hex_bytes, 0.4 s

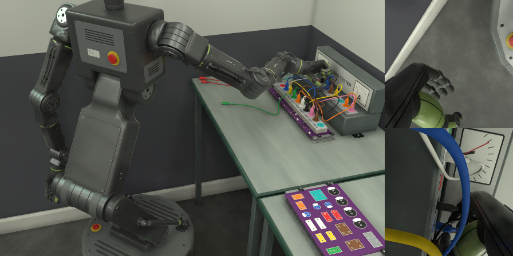R 559 759 1461, 69 46 -56, 68 -17 71, 9, tips 20 29 107, 18 63 108, 6 44 76, -10 41 64, -22 39 59. L -607 1229 1278, -7 65 -75, 31 -71 -64, 36, tips 15 -21 124, 21 -72 126, 4 -73 125, -12 -73 122, -27 -75 109. Base. Camera 1668, 0 55 83, 100 1 0

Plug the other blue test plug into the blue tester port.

7A78137CF8058077F8ED17DB81F7F78008008008097F97F180180080D8008008008008008008008008009E4800800800800800800800800800800800800800800800800800800
